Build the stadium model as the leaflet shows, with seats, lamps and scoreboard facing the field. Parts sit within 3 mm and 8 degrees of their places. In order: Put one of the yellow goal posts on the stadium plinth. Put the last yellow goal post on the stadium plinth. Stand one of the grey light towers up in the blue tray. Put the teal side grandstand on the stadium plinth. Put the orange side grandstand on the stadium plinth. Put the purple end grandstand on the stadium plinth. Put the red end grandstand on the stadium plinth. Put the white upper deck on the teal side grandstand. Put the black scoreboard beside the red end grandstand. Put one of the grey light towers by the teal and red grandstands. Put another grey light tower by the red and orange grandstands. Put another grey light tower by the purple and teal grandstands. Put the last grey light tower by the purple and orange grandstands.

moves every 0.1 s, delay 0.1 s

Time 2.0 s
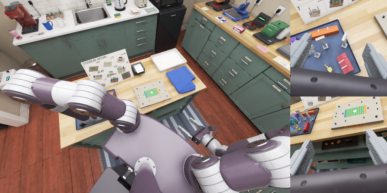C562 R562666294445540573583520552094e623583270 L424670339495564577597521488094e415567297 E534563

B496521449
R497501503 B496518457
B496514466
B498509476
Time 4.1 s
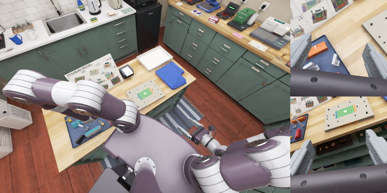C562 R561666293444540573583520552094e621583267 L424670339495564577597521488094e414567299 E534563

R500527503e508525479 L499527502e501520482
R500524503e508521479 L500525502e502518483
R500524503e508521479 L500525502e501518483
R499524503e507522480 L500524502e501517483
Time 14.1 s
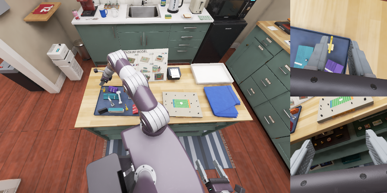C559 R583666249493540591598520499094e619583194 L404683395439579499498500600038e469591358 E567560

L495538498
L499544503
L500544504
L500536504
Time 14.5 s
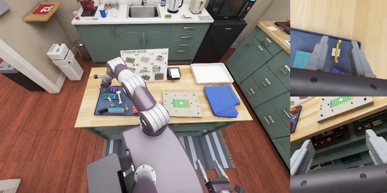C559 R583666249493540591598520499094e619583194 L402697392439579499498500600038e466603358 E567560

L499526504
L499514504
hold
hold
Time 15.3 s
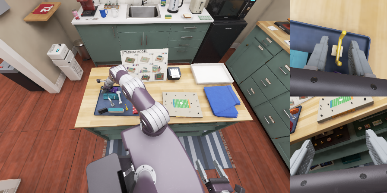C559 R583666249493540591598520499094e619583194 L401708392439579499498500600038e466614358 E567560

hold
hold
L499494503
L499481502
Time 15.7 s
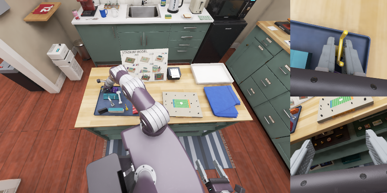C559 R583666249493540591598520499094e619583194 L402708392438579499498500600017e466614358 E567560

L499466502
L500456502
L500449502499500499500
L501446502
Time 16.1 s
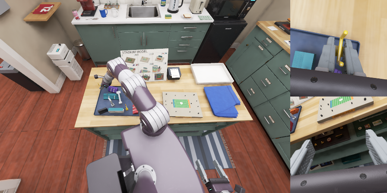C559 R583666249493540591598520499094e619583194 L402692392438578500499499600017e467601358 E567560

L510451500499502499500
L526461498499506500500
L541476496499509500500
L551492494499511499500
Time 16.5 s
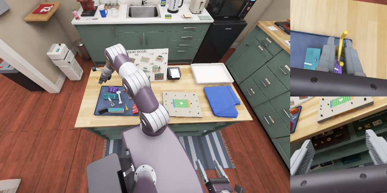C559 R584666249493540591598520499094e619583194 L409672391438578504505499600017e471580355 E567560

L555502493499512499500
L556506492499513499500
L556507493499513499500
L557507493500513499500
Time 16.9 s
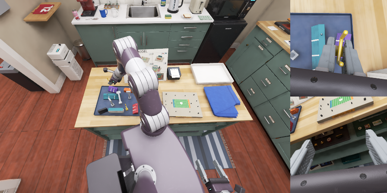C559 R583666249493540591598520499094e619583194 L431672387440578515523500597017e482570352 E567560

L557506493500513499500e525483485
L557506493499514499500e526483486
L557506493499514499500e527486487
L557506494499514499500
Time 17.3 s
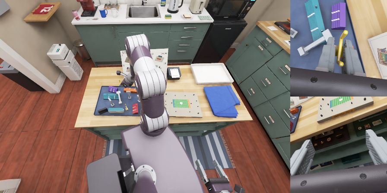C559 R583666249493540591598520499094e619583195 L455674384444578526542500591017e494566350 E567560

L557505494500513500500
L558506493500513500500
L558506493500514499500
L557506493499514499500
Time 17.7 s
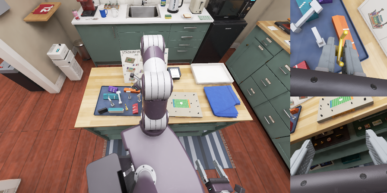C559 R583666249493540591598520499094e618582194 L479675380449578536558500581017e509565348 E567560

L557506494499514499500
L557506493499514500500
L558506493500513500500
L558505493500513499500
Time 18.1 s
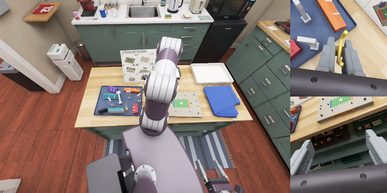C559 R583666250493540591598520499094e618583195 L503677376457578545573500568017e525565345 E567560

L558506493499514499500
L558506493499514499500
L558506493499514499500
L559505493500514500500
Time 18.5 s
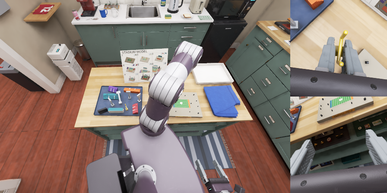C559 R583666250493540591598520499094e618583195 L527678372467578553585500553017e541567339 E567560

L559506493500514500500
L559506492499514499500
L559505492499514499500
L560505492500514499500
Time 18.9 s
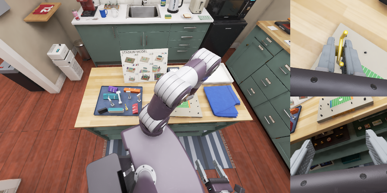C559 R583666250493540591598520499094e618583195 L551680368478578558594500535017e554569331 E567560

L560506492500514500500
L560506492499514500500
L560506491499514499500
L560506491499514499500
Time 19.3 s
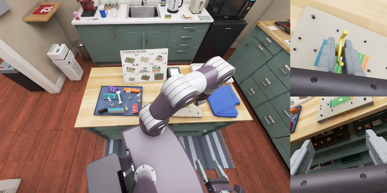C559 R583666250493540591598520499094e618583195 L576681364489578561599501516017e565572323 E567560

L556511491500513499500
L550520492500511500500
L537529495500508500500
L520534498499505499500
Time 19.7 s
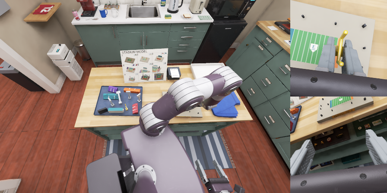C559 R583666250493540591598520499094e618583195 L597686360499578562600501500017e574578318 E567560

L507528500
L502515501
hold
hold
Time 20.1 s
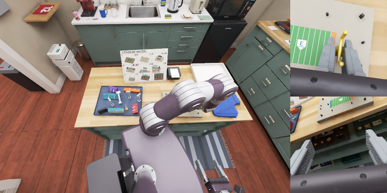C559 R582666250493540591598520499094e618583195 L599695359502579562600500497017e577587318 E567560

hold
hold
hold
L503503501
hold
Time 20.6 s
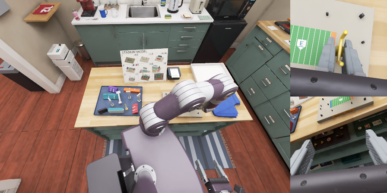C559 R582666250493540591598520499094e618583195 L600695359502579562600500497017e577588318 E567560

hold
L502502501
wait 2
L502504503
L503505504
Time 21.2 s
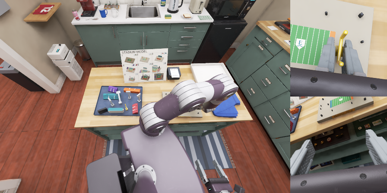C559 R582666250493540591598520499094e618583195 L600695359502579562600500497017e577588318 E567560

L503506505
L503506505500500499500
L503506504
L502507502
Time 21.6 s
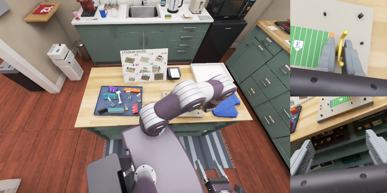C559 R582666250493540591598520499094e618583195 L601697360502579562600499497017e577589319 E567560

L501507501
L501507501
L501507501
L501507501
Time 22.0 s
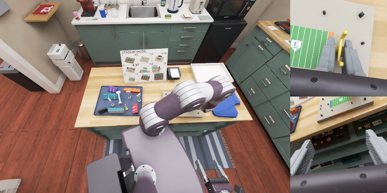C559 R582666250493540591598520499094e618583195 L601699360503579562600499497017e578591319 E567560

L502507502
L502508502
L501508501
L501507501
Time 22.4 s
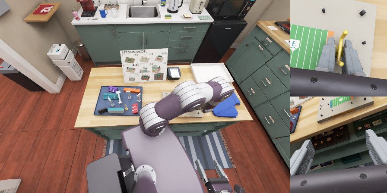C559 R582666250493540591598520499094e618583195 L601701361503579562600499497017e578594319 E567560

L501507501
L501507502
L501508502
L501507501
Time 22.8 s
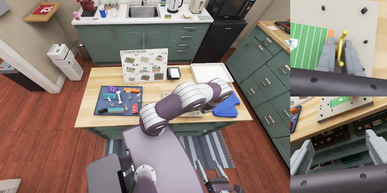C559 R582666250493540591598520499094e618583195 L601703361503579562600499497017e578595319 E567560

L501505501
hold
hold
L501502502500500500500
hold
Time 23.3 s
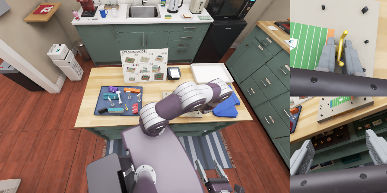C559 R583666250493540591598520499094e618583195 L601704361503578562600499497017e579596320 E567560

hold
hold
L501503502500500500527
hold
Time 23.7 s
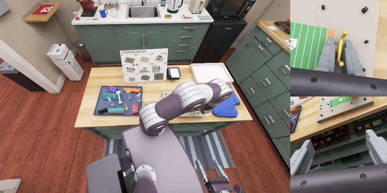C559 R582666250493540591598520499094e618583195 L601704361503578562600499497017e578596319 E567560

L502502502
hold
L502501501
L501491501
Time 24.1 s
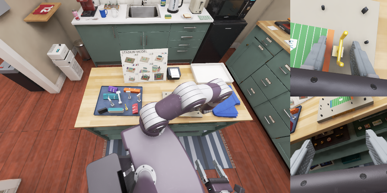C559 R582666250493540591598520499094e618583195 L601704361503578562600499497044e579596319 E567560

L501478501
L500464501499499501500
L497456501499497501500
L484461500497489500500
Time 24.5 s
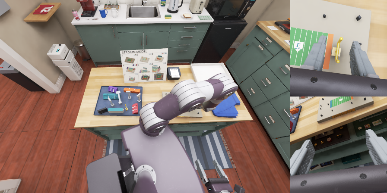C559 R582666250493540591598520499094e618583195 L601692360502579562600499498044e577587319 E567560

L470474498494479500500
L461488497492473500500
L458499496491471499500
L457504495492470498500
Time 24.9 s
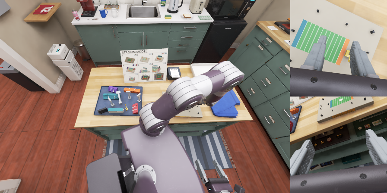C559 R583666250493540591598520499094e618583195 L588681359487584553596498527044e572573320 E567560

L457504494492469497500
L457504494492470497500
L458504494492470496500
L459504494493470495500
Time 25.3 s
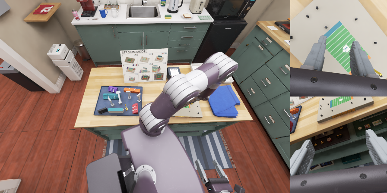C559 R583666250493540591598520499094e618583195 L569682356473590534576498565044e566569326 E567560

L460504494494470494500
L460504494495470493500
L461503494495470493500
L462503495496470493500
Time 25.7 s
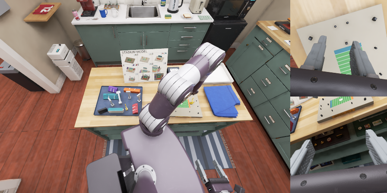C559 R583666250493540591598520499094e618583195 L552683353472595514542498591044e557565334 E567560

L463503496497471493500
L463503496498471492500
L464502497499471492500
L464502497501471492500
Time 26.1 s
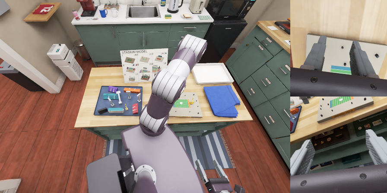C559 R583666249493540591598520499094e618583194 L536684350481598501500499600044e543563342 E567560

L464501498501471493500
L464501498502471493500
L464502499503471493500
L464502500504471493500
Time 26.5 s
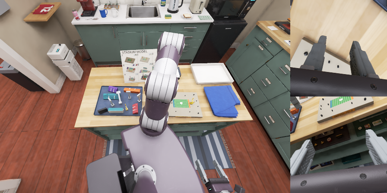C559 R583666249493540591598520499094e618583194 L520685348494600498458500591044e525561345 E567560

L464501501504471493500
L463501501505472494500
L462502501506472495500
L462501502507471496500
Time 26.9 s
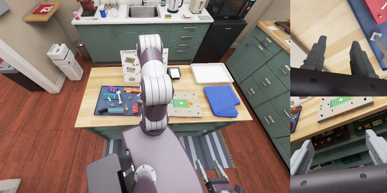C559 R583666250493540591598520499094e618583194 L504685347505600504424501565044e506561342 E567560

L461501503507471497500
L460502503507471498500
L459502503508471499500
L459501503508471500500
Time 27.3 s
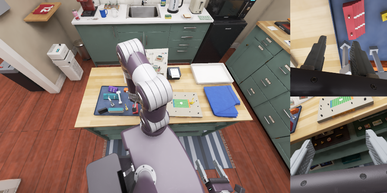C559 R583666250493540591598520499094e618582195 L487686347506598517404501527044e490562335 E567560

L459502502508471500500
L459502501508472501500
L460503501507474502500
L469511501505480502500
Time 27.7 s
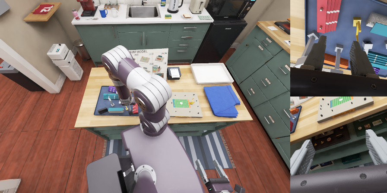C559 R583666250493540591598520499094e619582195 L469686346497595530401502486044e479564328 E567560

L480519502503487502500
L491516502501493502500
hold
L501503502500500501500
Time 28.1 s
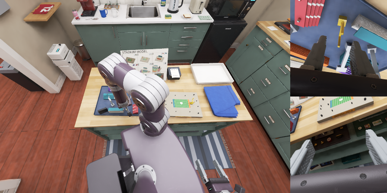C559 R583666250493540591598520499094e619582195 L462691346491594533405501469044e475570325 E567560

hold
L500502503
L500502503
hold
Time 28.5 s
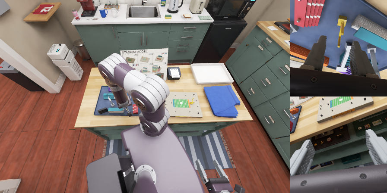C559 R583666250493540591598520499094e619582195 L462691346490594533405501470044e475570325 E567560

hold
hold
L500502503
hold
L500502502
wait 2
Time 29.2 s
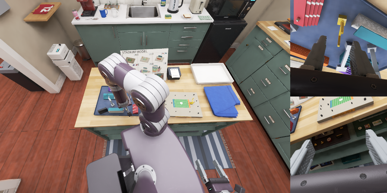C559 R583666250493540591598520499094e619582195 L461690346490594533405501470044e475570325 E567560

L500508502500499501475
Re496499479 L499515502e495508491
L500525502
L501530502
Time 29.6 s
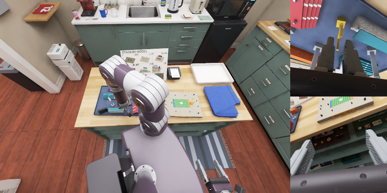C559 R583665250493540591598520499094e619582195 L461694347489594534405500469019e475572326 E567560

L501525502
L500517501
L501509501
L501504501
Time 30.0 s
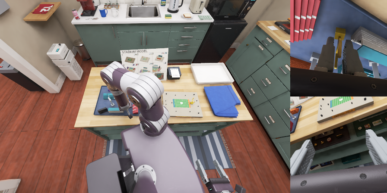C559 R583665250493540591598520499094e619582195 L461702346489594533405500469019e472581327 E567560

hold
hold
L501502502499500500481
hold
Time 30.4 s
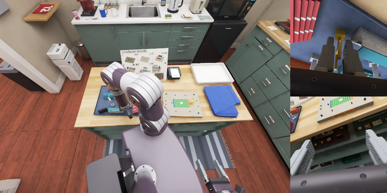C559 R583665250493540591598520499094e619582195 L461702346489594533405500469014e472581327 E567560

hold
hold
L500500502
L500489502
L501477502
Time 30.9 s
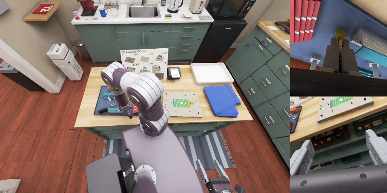C559 R583665250493540591598520499094e619582195 L461702346489594533405500469008e472581328 E567560

L508467502500501500500
L517464504500502500500
L533475507500503500500
L547491508500505500500
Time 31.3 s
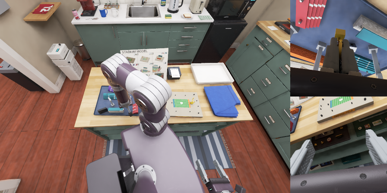C559 R583665250493540591598520499094e619582195 L464688347489594533405500470008e479568325 E567560

L554501509500506500500
L555505509500506499500e527495510
L554506509499506499500e529496513
L554506509500506499500
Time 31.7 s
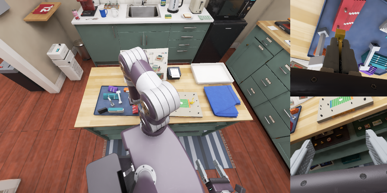C559 R583665250493540591598520499094e619582195 L485686350491594534403499476008e494565329 E567560

L554505508500506499500
L554505508500506499500
L554505509500506499500
L554505510500506499500
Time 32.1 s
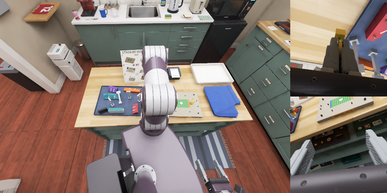C559 R583666250493540591598520499094e619583195 L507688353494594534401499484008e513567335 E567560

L554505509499506499500
L554505509499506499500
L554505510500506499500
L555504510500506499500
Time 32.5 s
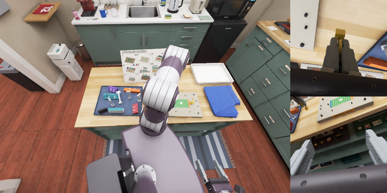C559 R583666250493540591598520499094e619583195 L530689356496594535400499492008e532568335 E567560

L554504510499506499500
L551505509499506499500
L541508507500505499500
L529511506500503499500
